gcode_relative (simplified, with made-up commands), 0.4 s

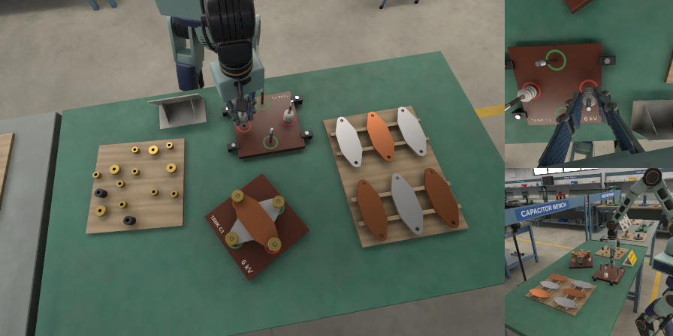R 373 221 72, -1 0 -100, 58 -82 0, 26. Base. Camera 687 334 602, -31 -10 -94, -22 97 -3

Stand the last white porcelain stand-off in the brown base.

G91 G1 X-0.2 Y-0.5 Z-25.0 A0.0 B0.0 C0.0 S0.0
